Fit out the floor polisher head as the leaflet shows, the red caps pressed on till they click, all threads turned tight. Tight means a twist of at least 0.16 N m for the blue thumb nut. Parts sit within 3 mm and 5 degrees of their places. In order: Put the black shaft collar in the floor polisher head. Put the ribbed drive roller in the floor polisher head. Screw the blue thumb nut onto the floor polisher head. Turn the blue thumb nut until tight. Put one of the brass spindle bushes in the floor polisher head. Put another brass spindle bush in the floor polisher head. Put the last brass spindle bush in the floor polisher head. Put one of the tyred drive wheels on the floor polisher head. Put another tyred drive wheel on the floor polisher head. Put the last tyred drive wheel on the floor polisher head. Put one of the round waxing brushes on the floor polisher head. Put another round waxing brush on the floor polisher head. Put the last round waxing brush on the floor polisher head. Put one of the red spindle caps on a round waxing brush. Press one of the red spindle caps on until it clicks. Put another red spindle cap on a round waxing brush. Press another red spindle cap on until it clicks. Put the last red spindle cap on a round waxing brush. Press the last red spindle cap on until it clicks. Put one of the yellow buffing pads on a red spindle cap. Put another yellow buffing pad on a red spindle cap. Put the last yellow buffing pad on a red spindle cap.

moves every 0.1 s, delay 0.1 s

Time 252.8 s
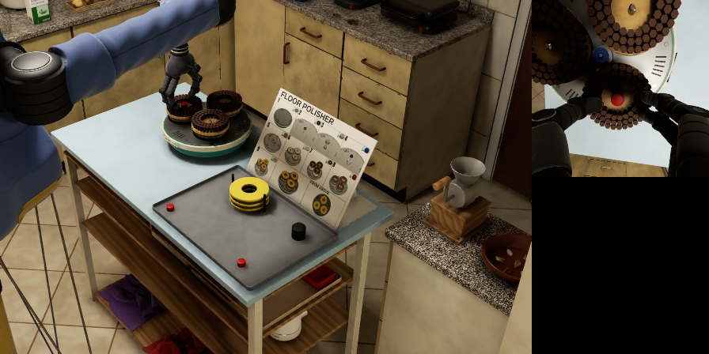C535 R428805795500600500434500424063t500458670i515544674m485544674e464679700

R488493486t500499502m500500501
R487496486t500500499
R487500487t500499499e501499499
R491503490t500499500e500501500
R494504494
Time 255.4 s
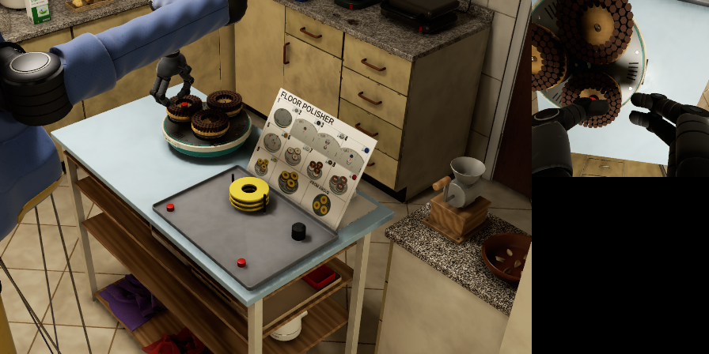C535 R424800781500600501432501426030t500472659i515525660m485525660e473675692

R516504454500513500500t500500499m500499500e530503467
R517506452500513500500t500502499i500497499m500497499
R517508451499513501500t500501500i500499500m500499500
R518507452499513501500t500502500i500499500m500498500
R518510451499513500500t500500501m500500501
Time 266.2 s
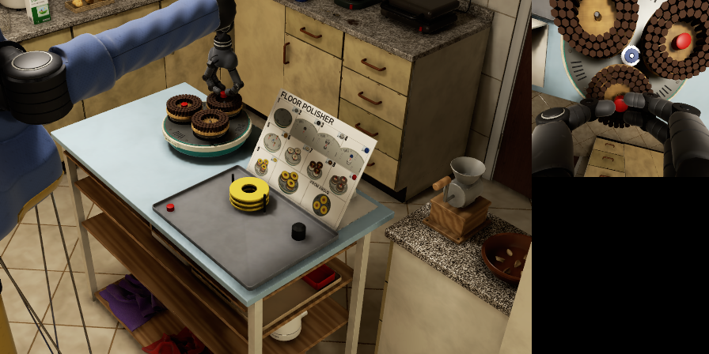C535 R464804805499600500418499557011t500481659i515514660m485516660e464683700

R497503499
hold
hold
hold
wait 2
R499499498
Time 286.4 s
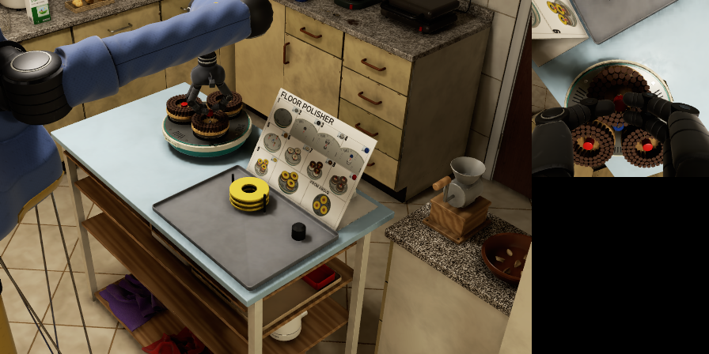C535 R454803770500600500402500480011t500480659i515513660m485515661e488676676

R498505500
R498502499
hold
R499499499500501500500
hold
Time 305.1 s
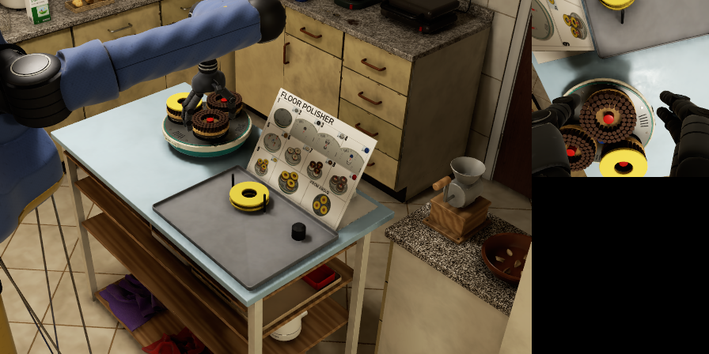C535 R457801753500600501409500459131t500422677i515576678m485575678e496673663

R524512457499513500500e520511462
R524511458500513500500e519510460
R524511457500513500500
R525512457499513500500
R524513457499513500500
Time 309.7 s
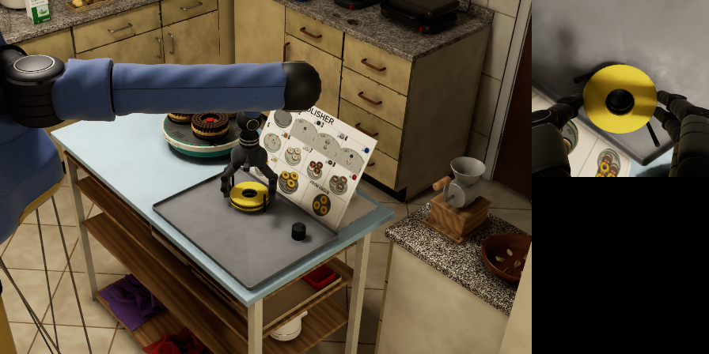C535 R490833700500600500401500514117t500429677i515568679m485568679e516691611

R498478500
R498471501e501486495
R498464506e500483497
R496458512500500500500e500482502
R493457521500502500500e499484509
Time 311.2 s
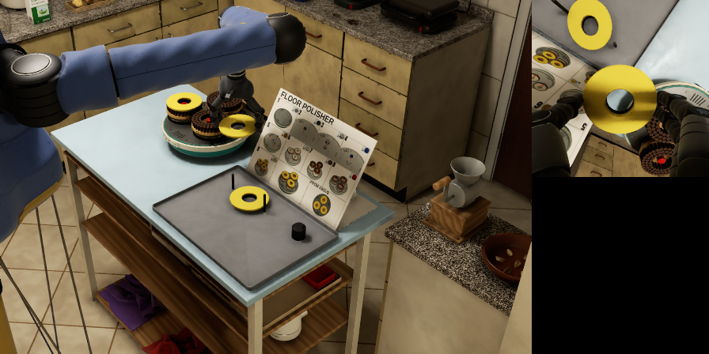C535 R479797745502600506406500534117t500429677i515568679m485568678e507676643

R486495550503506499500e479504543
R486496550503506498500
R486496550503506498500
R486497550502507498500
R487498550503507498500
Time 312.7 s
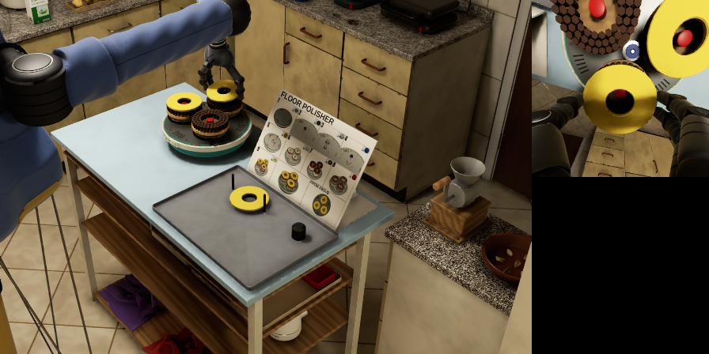C535 R464800805508599512417500556117t500429677i515568679m485568678e474683692

hold
hold
hold
R499503500500501500500
R499508501500501501500
R499507501
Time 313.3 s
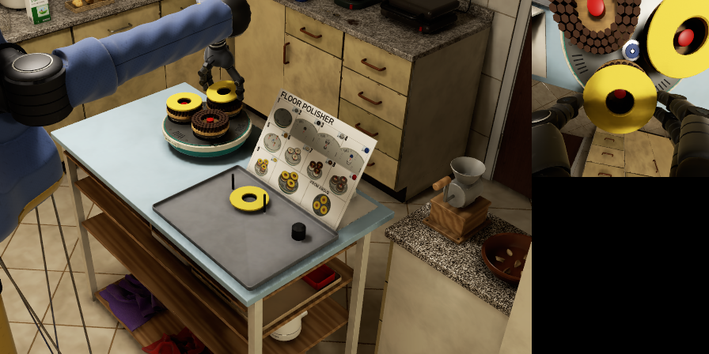C535 R464801805508599512417500556117t500429677i515568679m485568678e474684692

R498503500
R498500499
hold
R498499498
R497499498
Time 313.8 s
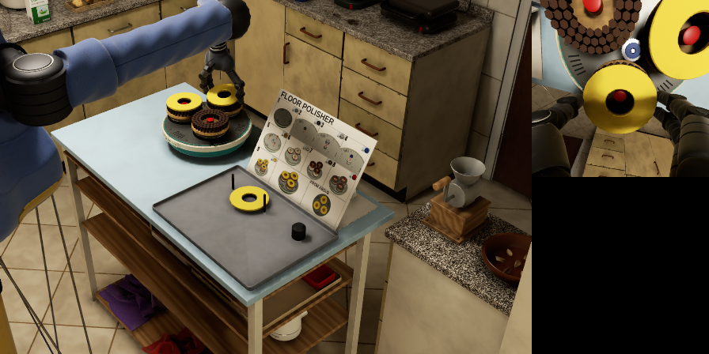C535 R464804805507599512417499556117t500429677i515568679m485568678e474686692

R497499498499500500500
R498498498498500501500
R498499500496500502500
R499500501495500503500
R499500501494500504500
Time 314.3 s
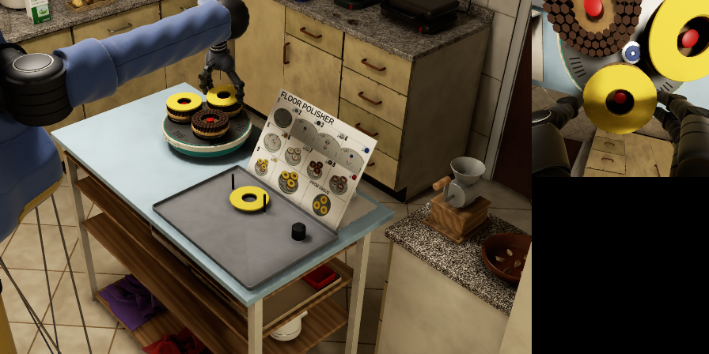C535 R464804804506599509417500556117t500429677i515568679m485568678e472686694

R500500501494500504500
R499501501496500503500
R500501500497500501500
R500501499
R499501500
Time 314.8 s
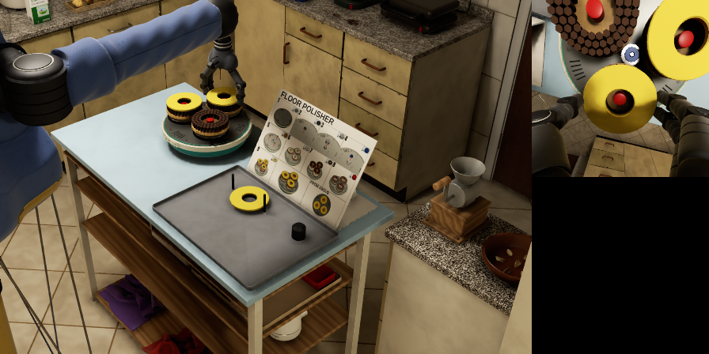C535 R464805805499600500417499556117t500429677i515568679m485568678e465688700

hold
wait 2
Rt500504500i500497500m500497500
R498497499t500501500i500500501m500500501
Rt500498500i500502500m500501500
R499497499t500497500i500503500m500503500
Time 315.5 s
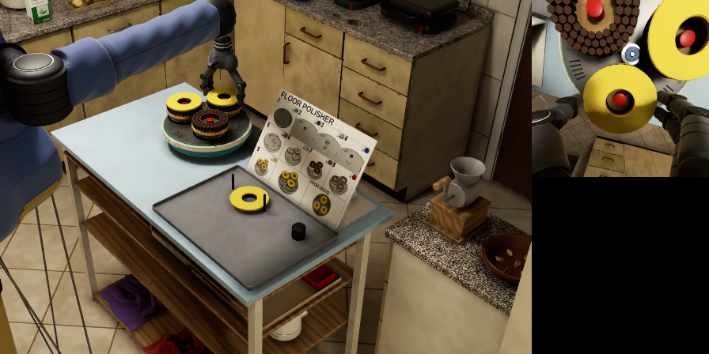C535 R464805805500600500417500556119t500428677i515570679m485569678e464689700

R499497499t500496500i500503500m500504500
R498495499t500495500i500505500m500506500
R498491499m500505500e494494504
R499487498t500498500e496489504
R500482492i500502499e505485498
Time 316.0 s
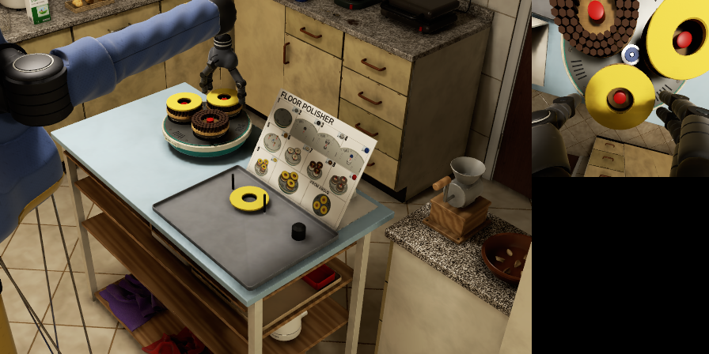C535 R464803805500600500417500556130t500422677i515575679m485575678e464686700

R502481483e514485489
R506485471500498500500e525487478
R508493459500495501500t500501500e532491469
R510496453500494501500e535495464
R511498450499494500500e534497462
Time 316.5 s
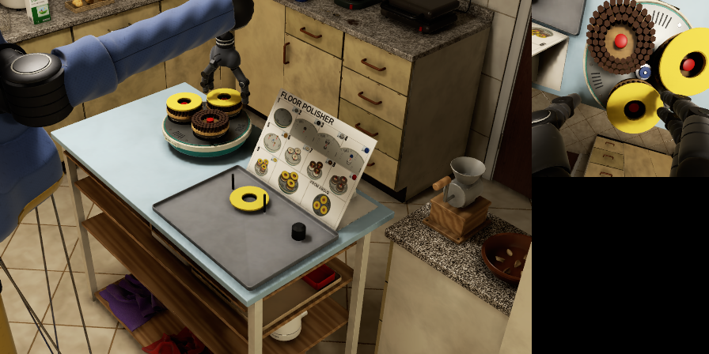C535 R468797791500600501415500552131t500422677i515576678m485576678e476677689

R510501448499494500500e532498461
R509503448499494501500e530499460
R510502449499494501500
R511503449499494500500
R511504449499494500500
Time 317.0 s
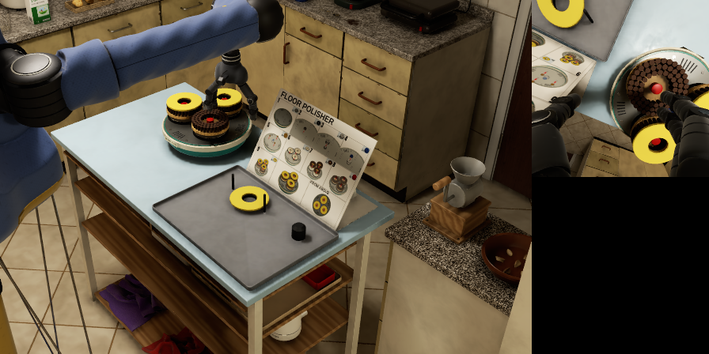C535 R474798763500600501409500542131t500423677i515576678m485576678e495674666

R510504448499494501500
R510503449500494501500e521500456
R510503449500494500500e518498457
R510504449499494500500
R510507450499494500500
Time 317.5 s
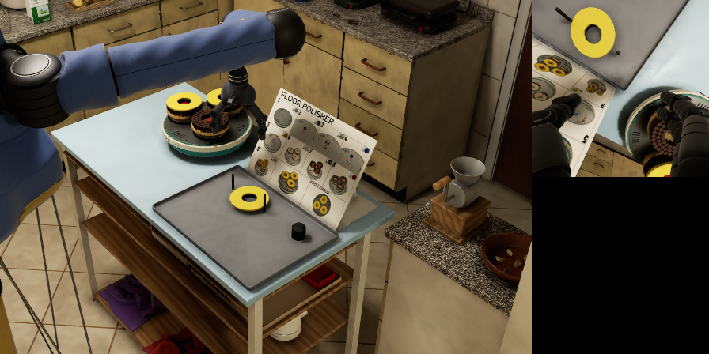C535 R481801735500600501405500532131t500423677i515576678m485576678e507673641

R510511451499494500500
R509516452499494501500
R509522455500494501500
R508527459500494500500
R506532467500495500500
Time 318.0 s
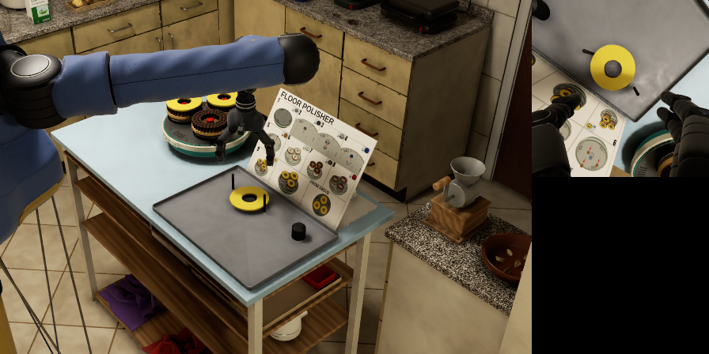C535 R487810710500600501402499520131t500423677i515576678m485576678e515678618

R504535476500497500500
R502533485
R500528491
R499521495
R499514498
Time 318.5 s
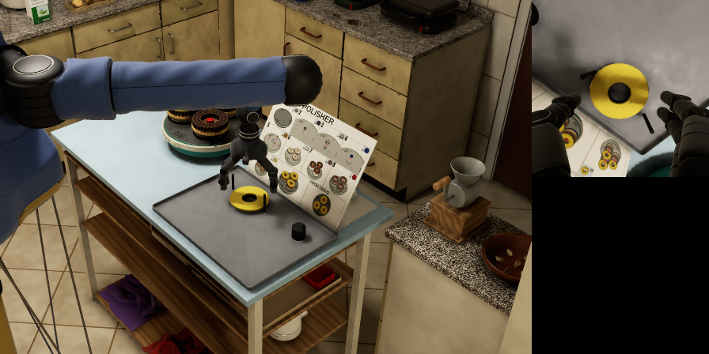C535 R489828700500600500401499516131t500423677i515576678m485576678e516687610

R499509499
R499504500
R498501500
R498500500
hold
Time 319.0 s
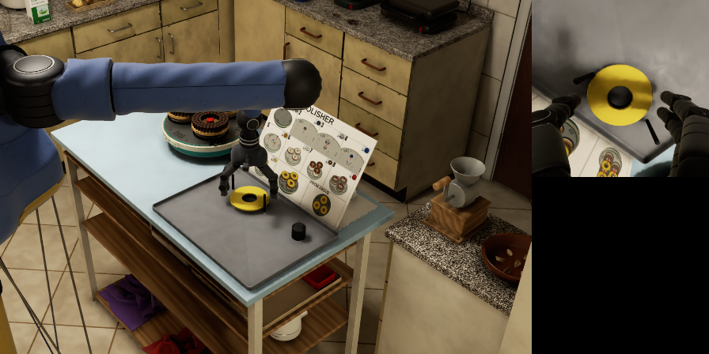C535 R489833700500600501401500517131t500423677i515576678m485576678e516690611

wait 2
R499502499
R499506499
R499508499
R499507499
R499505499e499501505
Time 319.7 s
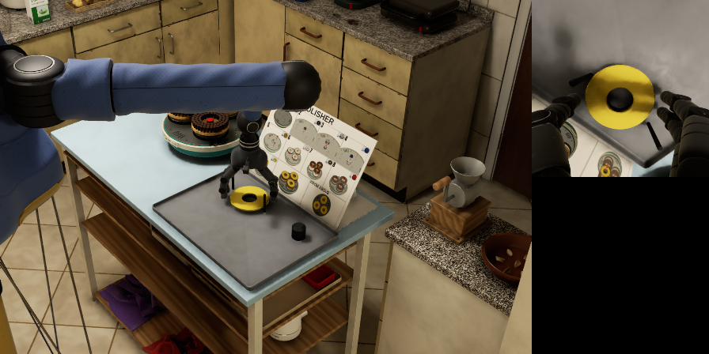C535 R490835699500600501401500517131t500423677i515576678m485576678e516692611

R499503500e499500505
Re499502503
R499500499499500500500
hold
hold
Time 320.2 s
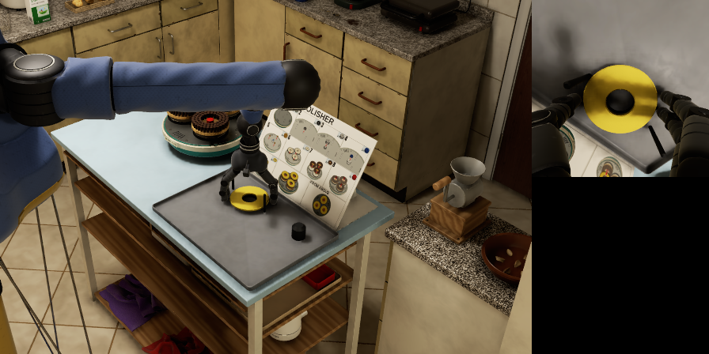C535 R490838700500600500401500516131t500423677i515576678m485576678e516692613

hold
R498498499501499499500t500504500i500495500m500497500
Rt500505500i500494500m500496500
R499498499i500494500m500496500
Rt500503500i500494500m500496500
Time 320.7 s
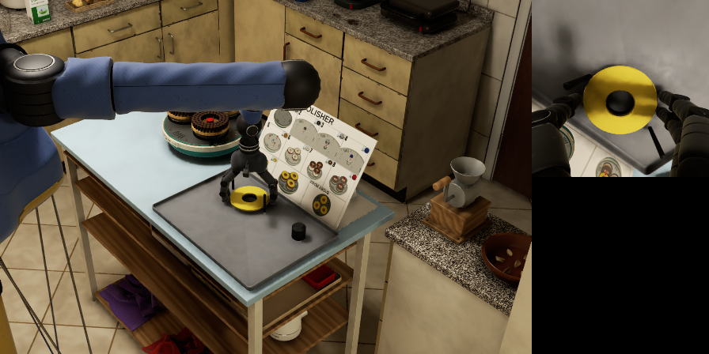C535 R489838699500600501401500516125t500426677i515572678m485573678e516692613

Ri500494500m500496500
Rt500500501i500499500m500496500
R499498499t500498500m500496500
Rt500498500m500495500
Rt500503500i500497501m500499500
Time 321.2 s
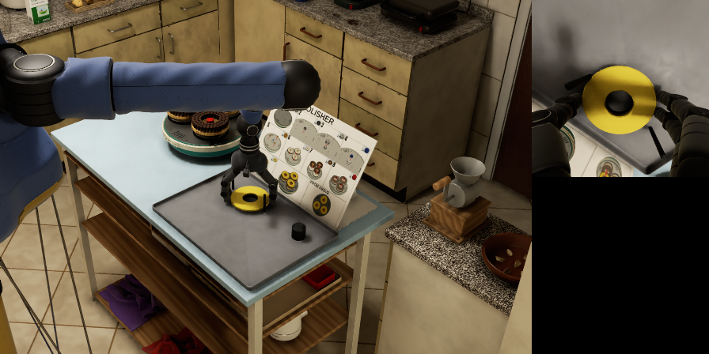C535 R490838699500600501401500516120t500426677i515569678m485568678e516692613

Rt500508501i500494501m500499501
R498498500t500511501i500492501m500496501
Rm500494501
R499497500t500509501i500492501m500493501
R499493500
R498487500
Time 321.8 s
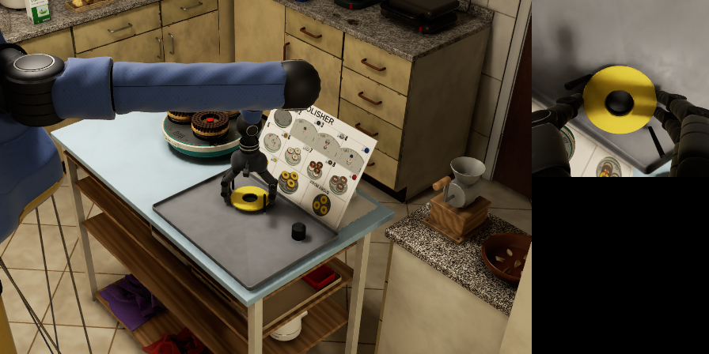C535 R490837699500600501401500516117t500428677i515567678m485568679e516692613

R498479501m500494500
R497472503
R495465507
R493460512499499500500
R489459519498496500500
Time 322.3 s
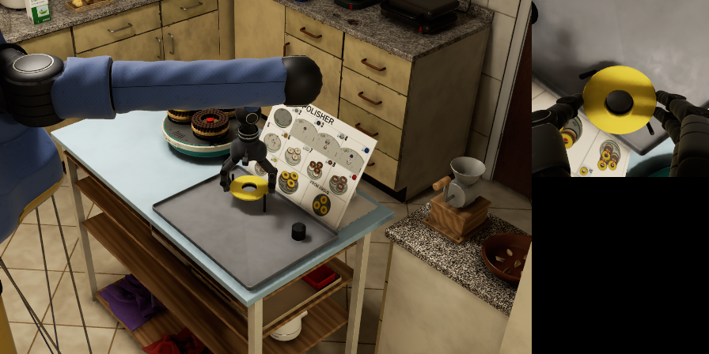C535 R489826701500600501401500516117t500428677i515567678m485567678e516687610

R485460526497494500500e495480528
R483464533497494500500e491479540
R481468537497494500500e489482544
R479473540497494500500
R478478541497494500500
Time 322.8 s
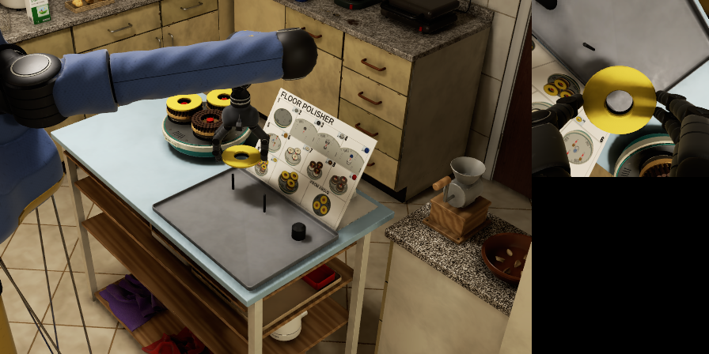C535 R481806716500600497400500506117t500428677i515567678m485567678e513676625

R477483543497493500500
R477485544497493499500e477483554
R477487544497494499500e472477556
R476488545497494499500e471485553
R476490545498494499500e470494551
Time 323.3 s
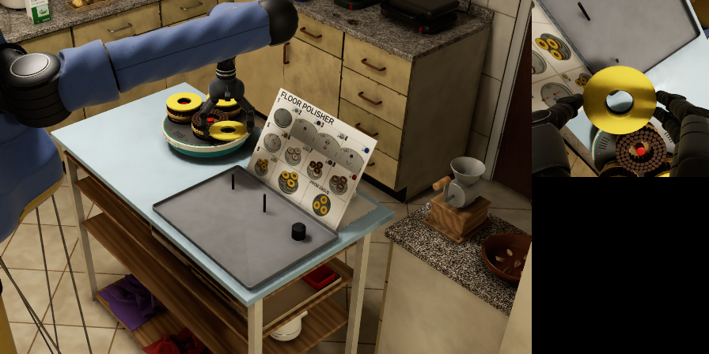C535 R470797739501600492400501494117t500428677i515567678m485567678e501667653

R477492544498494499500e470498547
R478495541498494499500e469501545
R479499538498494499500e469505542
R482503532499496499500e473508535
R486507525500498499500e479509526
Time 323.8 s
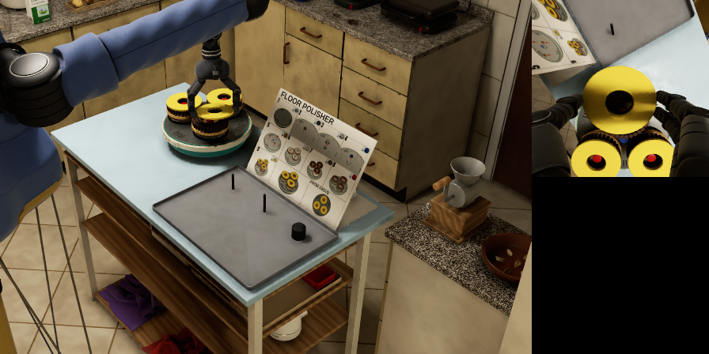C535 R458794763503599487402501483117t500428677i515567678m485567678e484665679

R491509515500499500500
R495509507
R497508502
R498505500
R498502500
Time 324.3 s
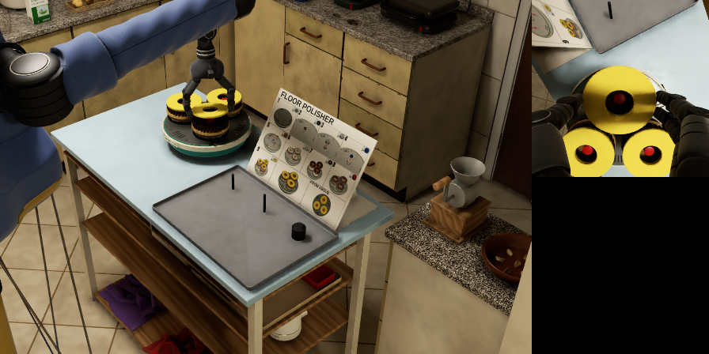C535 R454800771503599486402501481117t500428677i515567678m485567678e477669687

hold
hold
hold
hold
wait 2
R499498499
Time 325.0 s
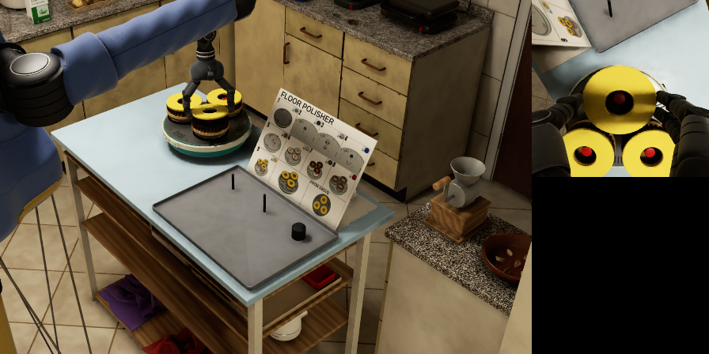C535 R454801771504599486402501481117t500428677i515567678m485567678e477670687

hold
hold
R499499499
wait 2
R498502500
R498505500
R498506499500499499500
R498503499
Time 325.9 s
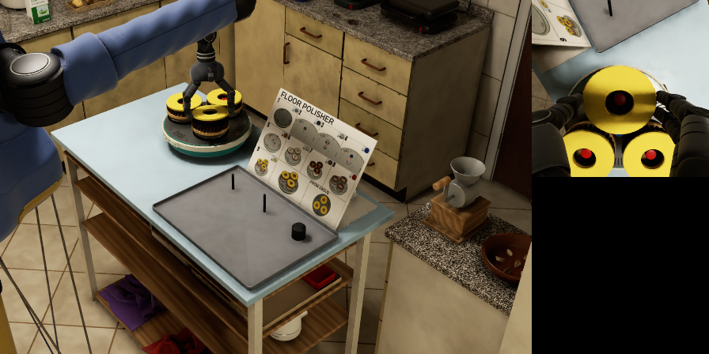C535 R454802771504599486402501481117t500428677i515567678m485567678e477671687

R498501499500500500500
hold
R498499501
R498499502
R498499502
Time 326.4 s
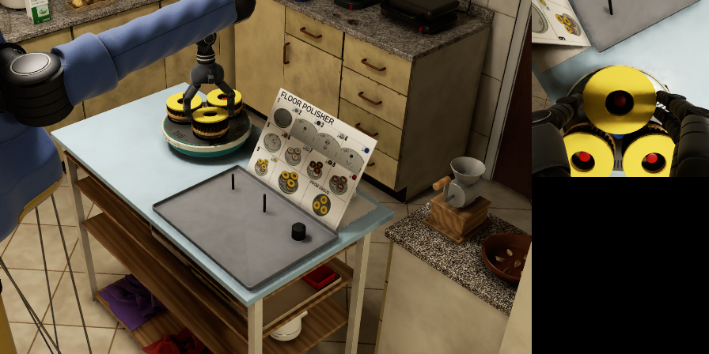C535 R454804771504599486402501480117t500428677i515567678m485567678e477672688

R498499501501500500500
R498500499504500500500
R499500497507500501500
R500500497508500502500
R499500497507500502500
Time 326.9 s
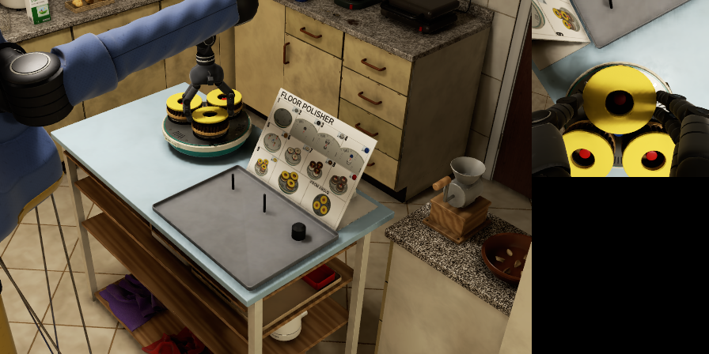C535 R454804771503600491402502480117t500428677i515567678m485567678e480672684

R498501497505500501500
R498501498504500501500
R498501499
R499501499
hold
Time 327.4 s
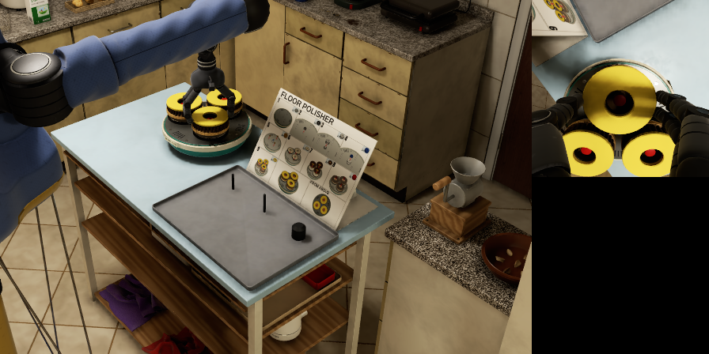C535 R454805771501600500402501480117t500428677i515567678m485568678e486674678

hold
hold
Rt500505500i500496500m500497500
R499497500t500499500i500500501m500499500
Rt500498500i500502500m500501500
R498497499t500497500i500503500m500503500
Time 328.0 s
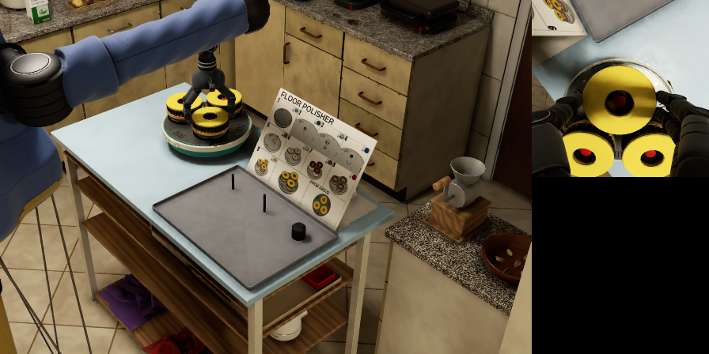C535 R454806770501600500402501480118t500427676i515568678m485568678e486674678

R498497499t500497500i500504500m500504500
R499495500t500494500i500508500m500508500
R499491499i500508500m500508500
R498487499
R496479498e499487499
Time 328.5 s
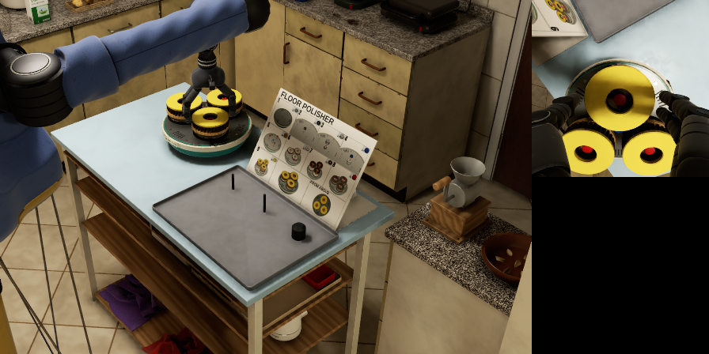C535 R454804770501600500402501480133t500420676i515576679m485576678e487673677

R495472495
R492464491
R488462487
R487465486t500501500
R488473486
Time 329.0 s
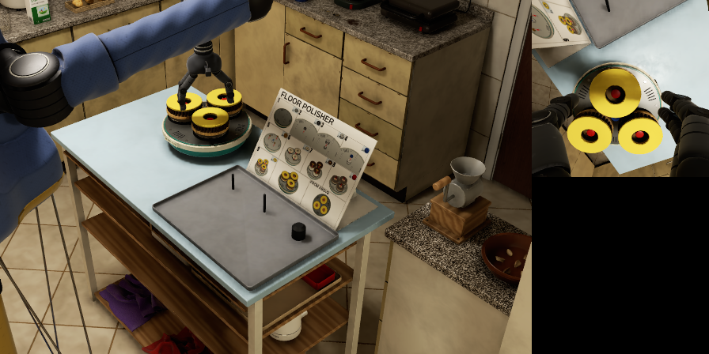C535 R451789767501600501402501480136t500419676i515578679m485578678e488663673

R489481488499500501500
R491487491
R494491494
R496494497
R497496498
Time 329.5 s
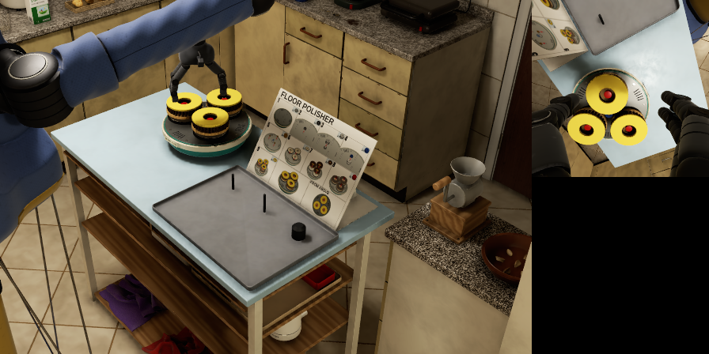C535 R447779761500600501402500480135t500420676i515578679m485578678e490658669

R497497498
hold
hold
hold
hold
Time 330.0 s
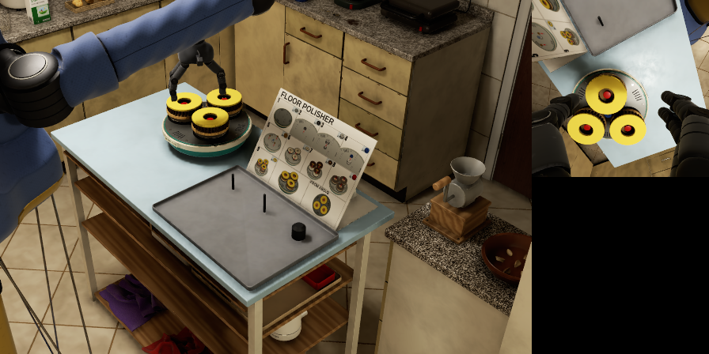C535 R446778761500600500402500480135t500420676i515578679m485578678e490657668

hold
hold
hold
hold
hold
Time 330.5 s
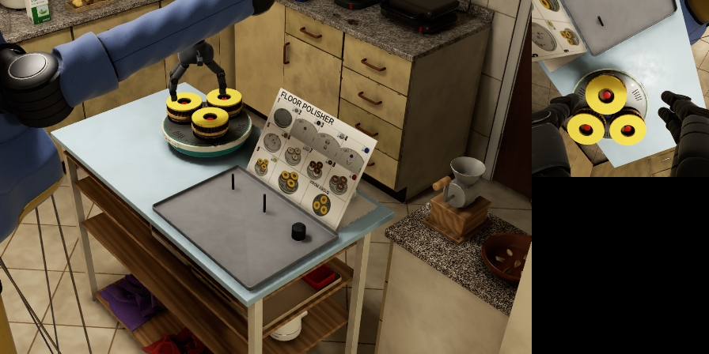C535 R446778761500600500402500480135t500420676i515578679m485578678e490657668

done
